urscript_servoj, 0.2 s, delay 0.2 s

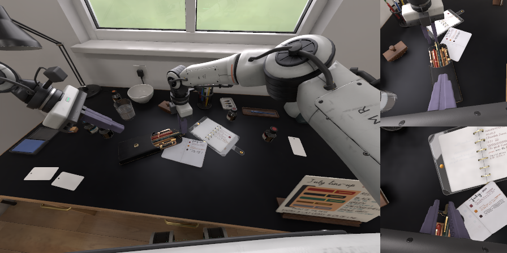R joints 100 -5 -125 55 -59 69 121, 550 3 24, 0 -1 -100, -94 -33 0, 22. L joints 67 70 -59 109 -72 74 -40, 454 222 152, 15 -56 -82, -97 -25 0, 0. Torso joints 267. Base. Camera 149 -5 484, 67 -4 -74, -7 -100 0
servoj([1.7490, -0.0821, -2.1867, 0.9551, -1.0378, 1.1988, 2.1136]) # right
rq_move(212) # right
servoj([1.1731, 1.2154, -1.0215, 1.9001, -1.2596, 1.2928, -0.6904]) # left
rq_move(255) # left
set_torso([0.267])
set_base([0.000, 0.000, 0.0000])

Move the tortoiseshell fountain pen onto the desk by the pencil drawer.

servoj([1.7154, -0.1604, -2.1282, 0.9050, -1.0876, 1.2319, 2.1772]) # right
servoj([1.1745, 1.2141, -1.0213, 1.8997, -1.2596, 1.2940, -0.6892]) # left
rq_move(254) # left
